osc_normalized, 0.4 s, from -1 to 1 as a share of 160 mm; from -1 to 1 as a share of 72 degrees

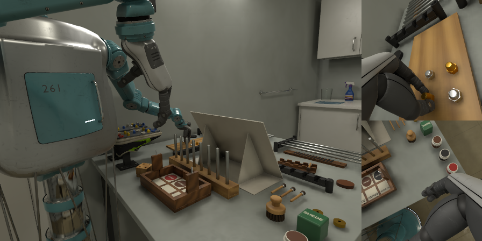R 413 -6 378, -72 23 -65, 69 19 -70, 96, tips 15 -12 123, 21 106 124, 4 106 125. L 51 775 29, 0 0 -100, 9 -100 0, 3, tips 15 -34 124, 16 -60 125, 7 -44 66. Base. Camera 724 -333 416, -53 83 -18, 84 54 -4

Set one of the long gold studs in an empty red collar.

[0.000, 0.000, 0.000, 0.000, 0.000, 0.000, -1.00, 0.000, 0.000, 0.000, 0.000, 0.000, 0.000, 0.000, 0.000, 0.000, -0.004, -0.005, 0.135, 0.000, 0.000, 0.000, 1.00, 0.000, 0.000, 0.000, 0.000, 0.000, 0.000, 0.000, -0.007, -0.013, 0.000, 0.000, 0.000]
